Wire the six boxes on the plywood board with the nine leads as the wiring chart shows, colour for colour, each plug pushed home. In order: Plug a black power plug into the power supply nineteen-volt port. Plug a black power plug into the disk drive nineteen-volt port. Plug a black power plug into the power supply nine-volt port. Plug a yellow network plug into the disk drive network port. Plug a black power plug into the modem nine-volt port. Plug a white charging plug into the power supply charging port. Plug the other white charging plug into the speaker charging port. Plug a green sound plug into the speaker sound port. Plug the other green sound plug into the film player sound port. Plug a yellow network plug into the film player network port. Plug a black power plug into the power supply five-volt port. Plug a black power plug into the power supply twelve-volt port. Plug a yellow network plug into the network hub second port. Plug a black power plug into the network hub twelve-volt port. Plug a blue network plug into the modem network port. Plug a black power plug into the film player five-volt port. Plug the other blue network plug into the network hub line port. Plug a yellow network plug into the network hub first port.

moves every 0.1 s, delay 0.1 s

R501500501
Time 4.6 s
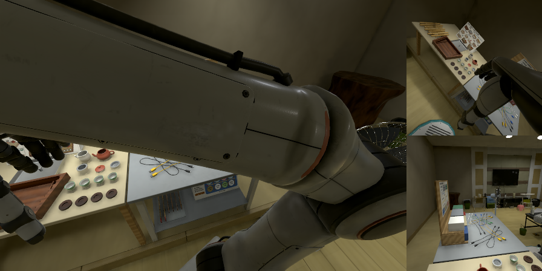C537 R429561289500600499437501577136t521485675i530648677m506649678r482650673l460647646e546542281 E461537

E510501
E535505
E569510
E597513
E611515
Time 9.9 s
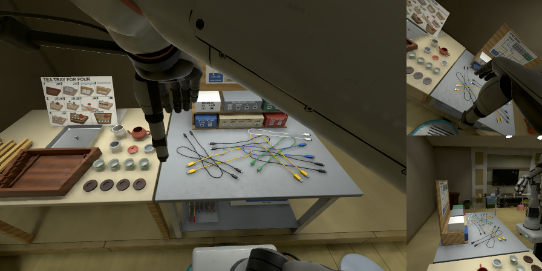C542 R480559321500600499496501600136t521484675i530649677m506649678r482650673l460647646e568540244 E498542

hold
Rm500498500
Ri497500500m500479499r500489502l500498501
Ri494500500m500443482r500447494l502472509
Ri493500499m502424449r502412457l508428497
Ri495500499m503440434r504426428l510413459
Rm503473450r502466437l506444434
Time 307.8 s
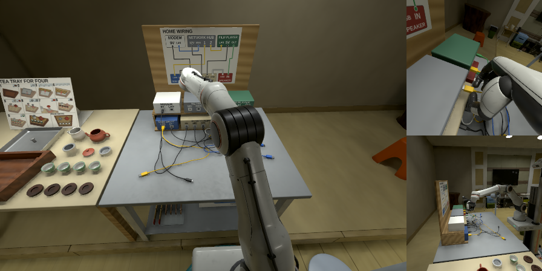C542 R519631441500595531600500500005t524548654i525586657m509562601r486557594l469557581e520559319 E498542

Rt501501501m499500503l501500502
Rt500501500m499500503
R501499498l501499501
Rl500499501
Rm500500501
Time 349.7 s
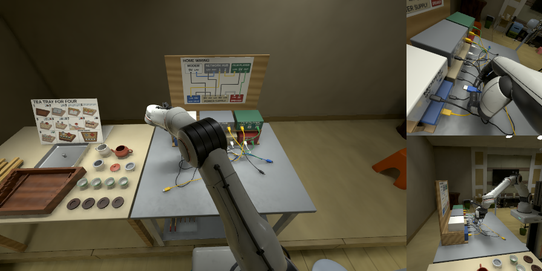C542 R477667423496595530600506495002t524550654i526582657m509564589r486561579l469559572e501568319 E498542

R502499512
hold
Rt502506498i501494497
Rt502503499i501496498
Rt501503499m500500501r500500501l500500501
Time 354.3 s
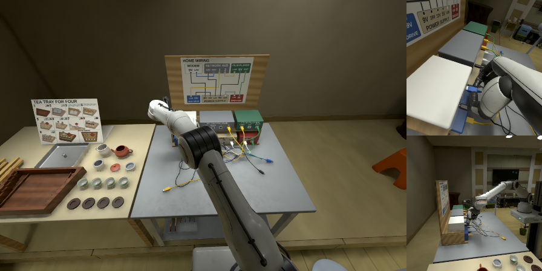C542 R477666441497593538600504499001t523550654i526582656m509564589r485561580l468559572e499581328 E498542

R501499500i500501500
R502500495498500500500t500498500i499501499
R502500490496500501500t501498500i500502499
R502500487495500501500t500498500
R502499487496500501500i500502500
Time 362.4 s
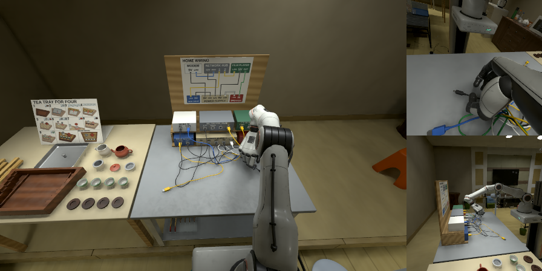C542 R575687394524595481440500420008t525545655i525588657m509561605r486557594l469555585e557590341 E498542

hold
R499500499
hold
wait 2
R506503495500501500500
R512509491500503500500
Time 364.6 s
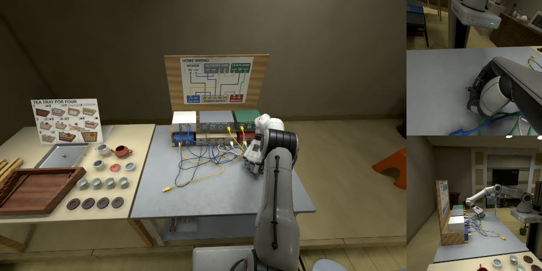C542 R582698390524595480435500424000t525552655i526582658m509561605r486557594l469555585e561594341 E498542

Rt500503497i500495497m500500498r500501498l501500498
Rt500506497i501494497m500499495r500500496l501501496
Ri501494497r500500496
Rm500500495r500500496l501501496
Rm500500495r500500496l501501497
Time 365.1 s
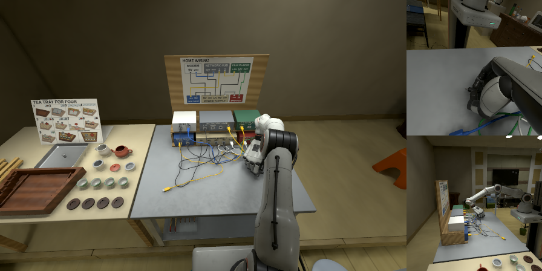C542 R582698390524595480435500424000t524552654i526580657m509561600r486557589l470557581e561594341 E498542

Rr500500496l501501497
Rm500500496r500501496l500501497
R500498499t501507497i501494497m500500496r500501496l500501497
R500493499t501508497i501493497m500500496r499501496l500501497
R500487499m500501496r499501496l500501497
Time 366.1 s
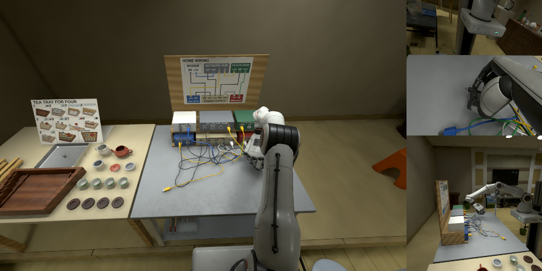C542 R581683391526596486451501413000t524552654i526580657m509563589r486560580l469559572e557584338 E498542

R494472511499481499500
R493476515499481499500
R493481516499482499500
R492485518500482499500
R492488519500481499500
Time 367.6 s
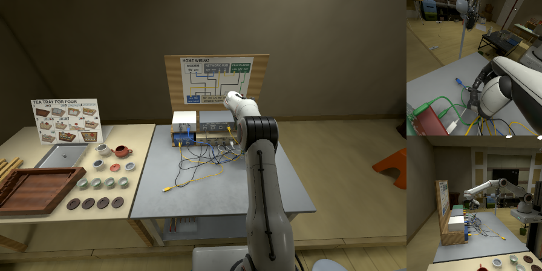C542 R575667419526595516550501413000t524552654i526580657m509564589r485561579l469559572e540577336 E498542

R500498509501481500500
R500498508501481500500
R500498507501481500500
R500498506501481500500
R501498505501481500500
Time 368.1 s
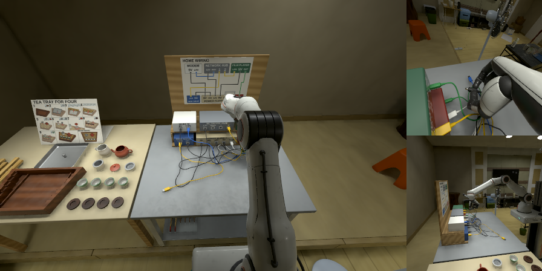C542 R575667425517595525579502439000t524552654i526580657m509564589r485561579l469559572e538567329 E498542

R501498504500482500500
R501498504500482501500
R501498504501482501500
R502498502501481500500
R502499501501481500500
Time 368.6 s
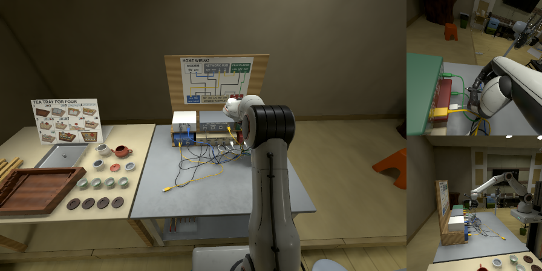C542 R575666428508595530594503467000t524552654i526580657m509564589r485561579l469559572e538560324 E498542

R501499501500482500500
R501498502500483500500
R501498507501488500500
R501498509501494501500
R501499507
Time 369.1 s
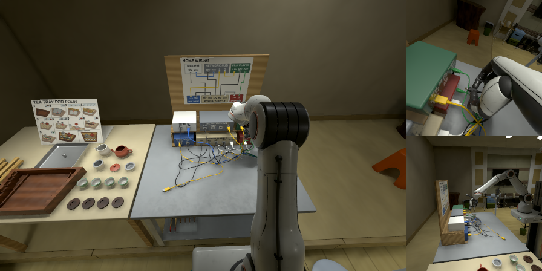C542 R574666431499595531600503496000t524552654i526580657m509564589r485561579l469559572e541555318 E498542

hold
R500499499
hold
R500499500
R499499505502500500500
R499498512503500500500
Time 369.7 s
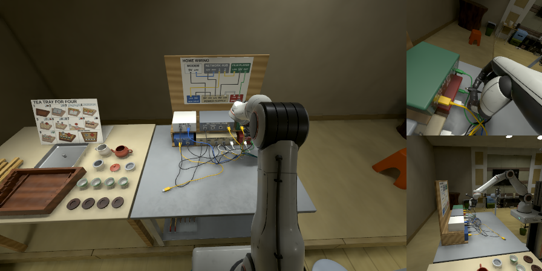C542 R575666432498595531600503496000t524552654i526580657m509564589r485561579l469559572e541555318 E498542

R498498516504500500500
R498498517505501500500
R499498514504501500500
R500498511
R500498508502500500500
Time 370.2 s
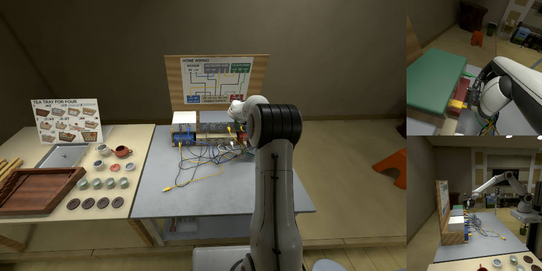C542 R574666441498593537600504495000t524552654i526580657m509564589r485561579l469559572e541559323 E498542

R500499505
R500499504
R500499503
R500499501
hold
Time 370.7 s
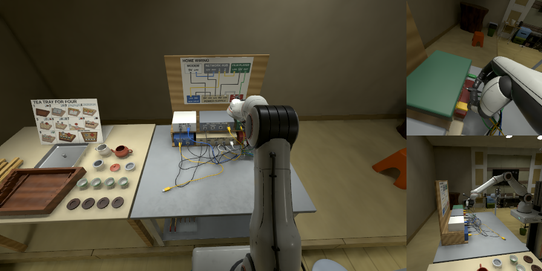C542 R573666444498592538600504495000t524553654i526580657m509564589r485561579l469559572e540561324 E498542

hold
hold
Rt501511495i502488494m500500501
R500499500t502514493i503486492
hold
R500499501
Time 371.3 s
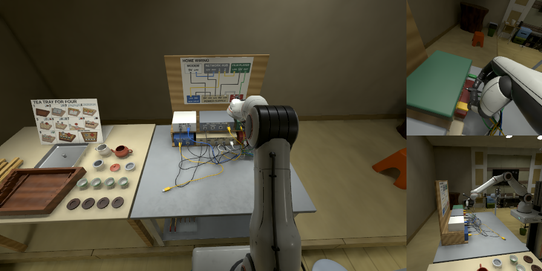C542 R573665444498592539600504495000t524553654i526580657m509564589r485561579l469559572e540561324 E498542

R500499502m500500499
R500500503
R499500503
R499500503
R499500504500500499500
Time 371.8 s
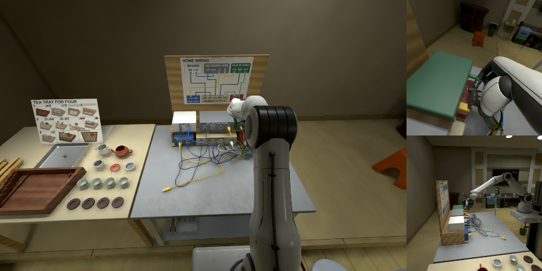C542 R573665446498592539600504495000t523553654i526580657m509564589r485561579l469559572e540561325 E498542

R499501505
R499501506
R499501506
R499501506
hold
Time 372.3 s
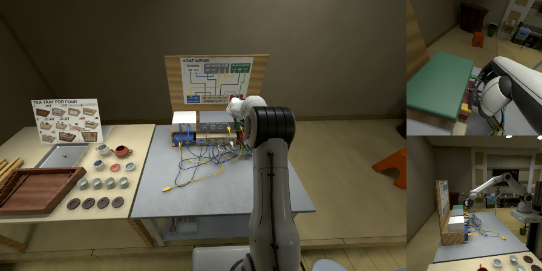C542 R573665447499592539600503495000t522553653i526581657m509564589r485561579l469559572e540563326 E498542

hold
hold
R500501502t502506498i501492497
R501500501t500499500i500499500
R501500500i500501500
R501500499499500500500t500499500i500502500
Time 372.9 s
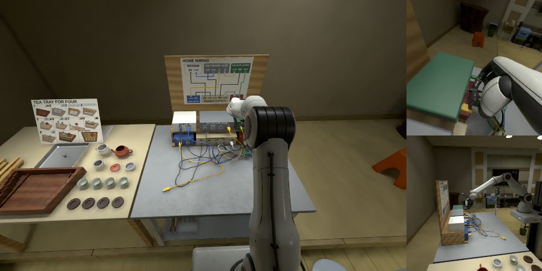C542 R574665447499592539600503495000t522553654i526581657m509564589r485561579l469559572e540562326 E498542

R501500493497500500500t500499500i500503500
R502501486496500500500t501498500i500503500
R502503483495500500500i500503500
R502503487495499500500
R501503492m500499505r500499502l500499502
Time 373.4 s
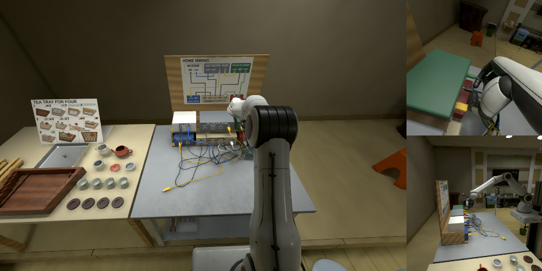C542 R574666442499594534600503495003t522550654i526584657m509564589r485561579l469559572e541561324 E498542

Rt501499501i499501500m500499508r500497509l500499505
Rt501499501m500499508r500498506l501498505
R500499499t502502501i500497500m499499512r500498511l502497510
Rt501505501i500495500
Rt501505500i501495500
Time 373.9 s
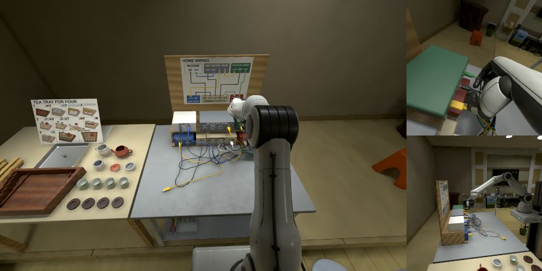C542 R574667440499595531600503496001t524550655i526583657m509562602r486558590l470556581e541561324 E498542

Rt500504500i501494500
Rt500504500i501494500
Ri500494500
Rt500501499i500498499
R500499500t501504497i501494497m500500498r500500498l500500498
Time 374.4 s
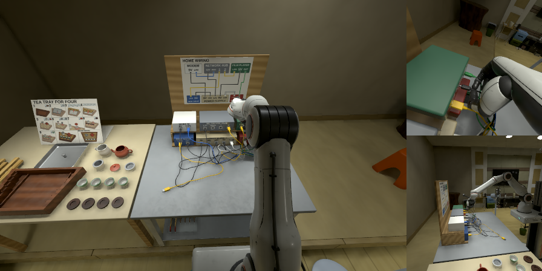C542 R574667440499595531600503496000t524555656i526578658m509562605r486557593l470555584e541561324 E498542

R500499501t501507496i502492495m500500495r500500496l500500496
R500499502t501508496i501491495r500500496l501500496
R500499503t501509496i501491495m500500495r500500496l501501496
R500499505500500500500m500500496r500500496l501501496
R500499505m500500496r500501496
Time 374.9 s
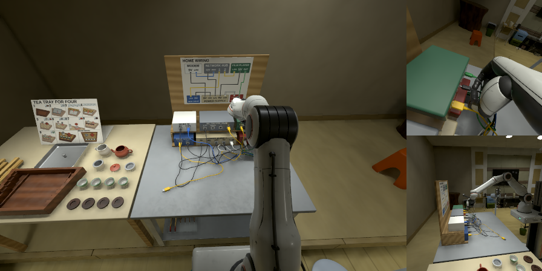C542 R574667441499595531600503495000t523555654i526576657m509562599r486557588l470556579e541562325 E498542

R499499506m500500496r500501496l500501497
R499498506m500500496r500501496l500501497
R499498506m500500496r500501496l500501497
R499497504t504508497
R499498500t504504498i501495497m500500501r500500501l501500501
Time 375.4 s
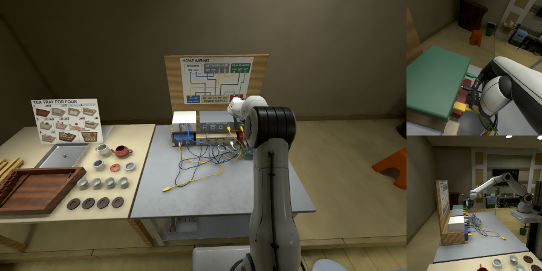C542 R574667443499595531600503495000t521556654i526577657m509562592r486558582l469558574e541563326 E498542

R499498496t504498500i500502499m500497505r500499503l501497504
R499498496t503494500i499507499m500500511r500499508l501498508
R500498496t502494501i499508500m500502508l500499507
Rt501494500m500501506l500500505
Rm500500503r500500503
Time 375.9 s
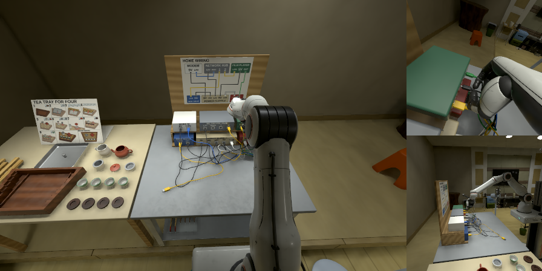C542 R574666441499595531600503496001t524550655i525584657m509562602r486557590l470556582e541561324 E498542

Rt500498500m500500503r500500503l500500502
Rr500500503
hold
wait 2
R501499498
hold
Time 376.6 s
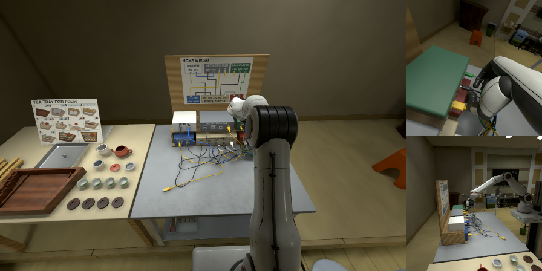C542 R574666441499595531600503496004t525548654i525585657m509562605r486557593l469556584e541561324 E498542

hold
Rt499500501
Ri500500499
Rt499501500
R500500497
Rt500506500i500496501
Rt500505500
Rt500505500i500496501
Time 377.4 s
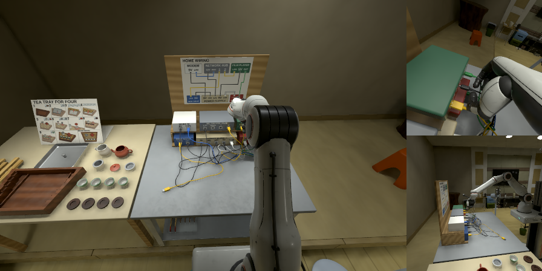C542 R574667440499595531600503496002t525550655i526584656m509562605r486557593l469556584e541561324 E498542

Rt500504499i501495500
Ri501494500
Rt500504500i501494500
Rt500504500i501494499
Rt500501499i500498499
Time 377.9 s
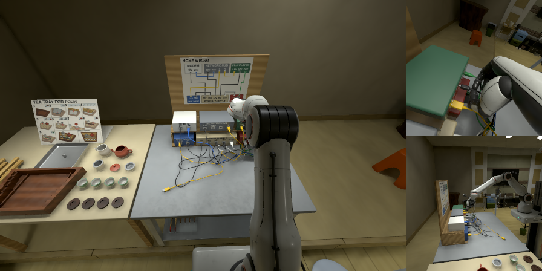C542 R574667440499595531600503496000t525555655i526577658m509562605r486557593l469556584e541561324 E498542

Rt500504497i500495497m500500499r500500499l501500499
Rt501505497i501493497m500500495r500500496l501501496
Ri501494497
R500499500t500506497i501494497m500500495r500500496l501501496
R500499501m500500496r500500496l501501497
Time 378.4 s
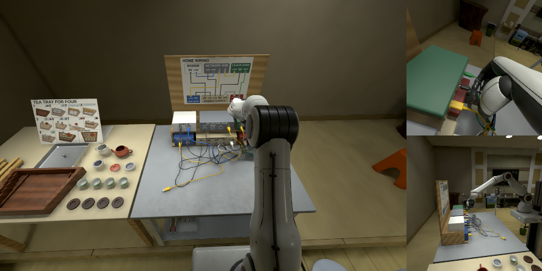C542 R574667440499595531600503496000t525555655i526575657m509562601r486557590l470556581e541561324 E498542

R500499503i501494497m500500496r500500496l501501497
R500499504t501507497i501493496m500500496r499501496l500501497
R500499505t502508497m500500496r499501496l500500497
R500499506t502509496i502491495m500500496r500501496l500500497
R499498507m500500496r500501496l500501497
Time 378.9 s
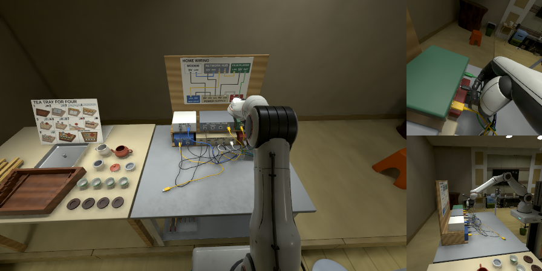C542 R575667441499595531600503495000t523556655i526576657m510562594r486558584l470558576e541562325 E498542

R499498506m500501497l500501497
R499498505m500501498r499502498l500501498
R500499502t503507497i501493496m500501500r499501500l501500500
R500499497t503501499i500499498m499499506r500499503l501499502
R500498495t503495500i499506499m499501509r500498507l501497508
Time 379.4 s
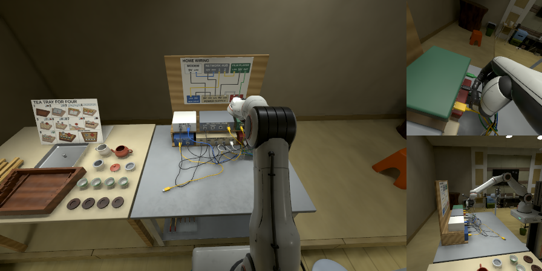C542 R574667442499595531600503495000t522556654i526576657m510563590r486559580l469559573e541562325 E498542

R500498496t503493500i499509499m500499509r500499512l501498506
Rt502493500i499508500m500500505r500499510l500499504
R500499497t500496500m500500503l500500502
Rm500500503l500500502
Rt500500501m500500503l500500502
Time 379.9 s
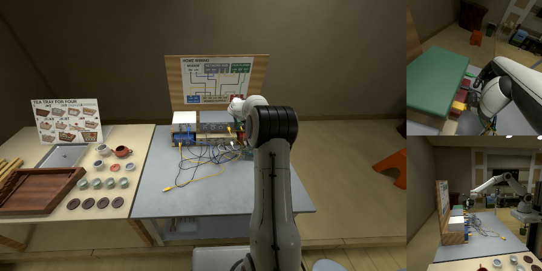C542 R574666441499595531600503496003t525549654i525584656m509562600r486557593l469556580e541561324 E498542

Rm500500503l500500502
R500496497m500500503l501500502
R501489494t499500500l501500502
R501485486i500500501
R501487475i500499500l500499501
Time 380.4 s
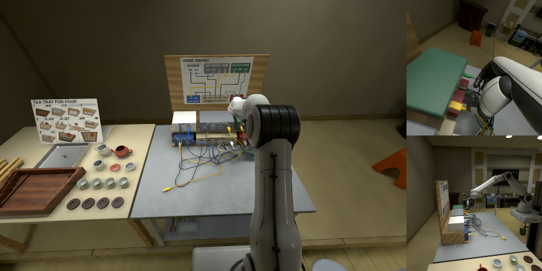C542 R575663438499595531600503496004t524549655i525586657m509562605r486557594l470556584e541558321 E498542

R500492469500504500500t500496500i499503500
R500495471500510500500
R499498477499514500500t500496500
R500499480499517500500i500501500
R500499481499519500500
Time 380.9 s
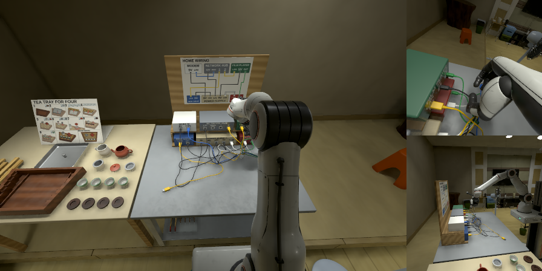C542 R575661424505595531597503477010t524544655i525589657m509562605r486557594l469555584e539553315 E498542

R500500481499519500500
R500501481499519500500
R502501482500519501500
R503502482500519501500
R505504482499519500500
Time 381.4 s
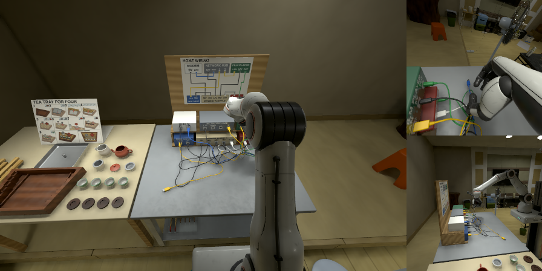C542 R576661415514595529585504448010t524544655i525589657m509562605r486557594l469555584e539554317 E498542

R506506484499519500500
R508508487499519500500
R510510489499519500500
R512512492500519500500
R513512496500518501500
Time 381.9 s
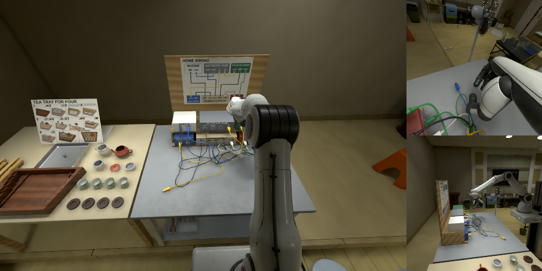C542 R580665408523595521562503421010t524544655i525589657m509562605r486557594l469555584e540560323 E498542

R513513499500518501500
R512513500500518500500
R511515500500518500500
R510515500500518500500
R510516500500518500500
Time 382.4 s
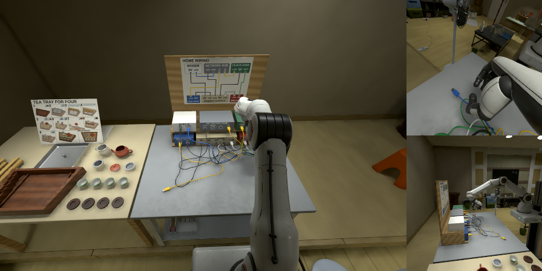C542 R587673407528595512531503405010t524544655i525589657m509562605r486557594l469555584e545572333 E498542

R508517500501518500500
R506517500501518500500
R504518500501518500500
R503518500501518500500
R502514500501513500500
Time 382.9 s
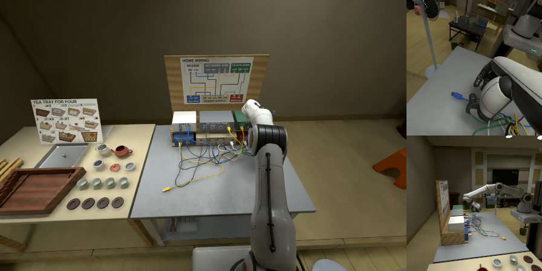C542 R590683407531595501493503400010t524544655i525589657m509562605r486557594l469555584e553592342 E498542

R501506500500506500500
R500500499
hold
hold
hold
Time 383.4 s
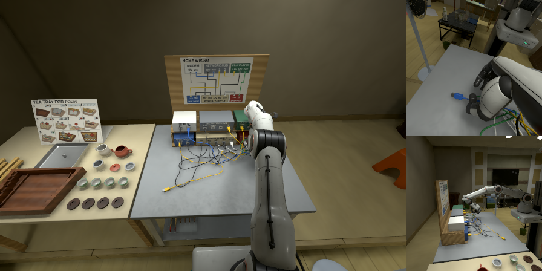C542 R590685407531595499488503401010t524544655i525589657m509562605r486557594l469555584e554596343 E498542

hold
R500499500
hold
hold
hold
R506502500498495503500t500498500i499503500
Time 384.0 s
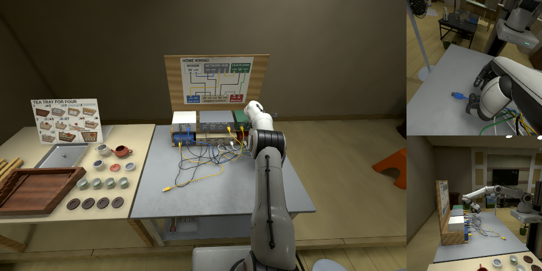C542 R590685407531595499488503401010t524544655i525589657m509562605r486557594l469555584e554596344 E498542

R512506502496489506500
R514509502495487507500
R513509502494487507500
R512510502493487506500
R512512503493488505500
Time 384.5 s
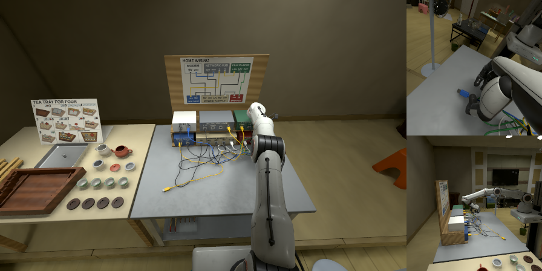C542 R596689409521598496508494401014t524542655i524592657m509562605r486557594l469555584e556603345 E498542

R509513502495490504500
R505513501497493502500
R502511500
R500509499
R500504499
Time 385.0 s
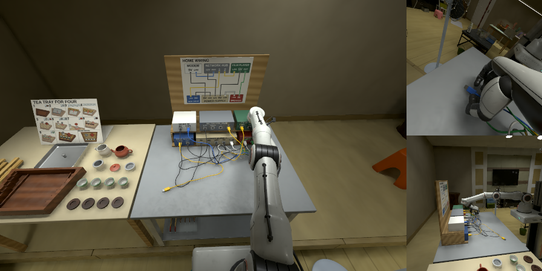C542 R599696410516598491522488403014t524542655i524592657m509562605r486557594l469555584e557617347 E498542

hold
hold
hold
R500499499t501507500i501494500
hold
Rt500505500i501494500
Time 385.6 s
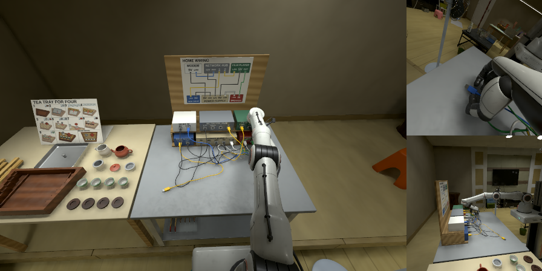C542 R599697410516598491522488403009t524545655i525589657m509562605r486557594l469555584e557617347 E498542

Ri501494500
Rt500501500i501494500
Rt500497499i500499499
Rt500499499i500499498m500500499r500500499l501500499
Rt500502499i500497499m500500495r500500496l501501497
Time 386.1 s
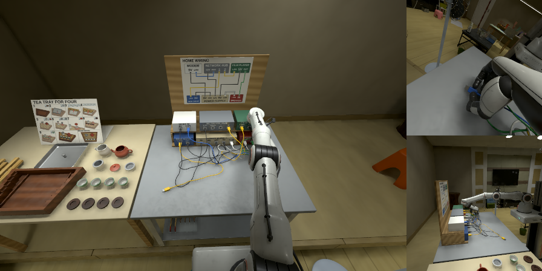C542 R599697410516598491522488403003t525548655i526582657m509562605r486557594l469555584e557617347 E498542

Ri500496499l501501496
Rm500500495r500500496l501501496
Rm500500496r500501497l500501497
Rt500503499r500501497
hold
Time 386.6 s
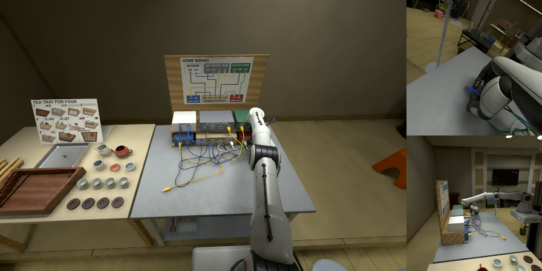C542 R599697410516598491522488403003t524547655i526581656m509562599r486557589l470557579e557617347 E498542

hold
Rm500500499r500501498l500500499
R499499498
hold
Rm500500499l501500499
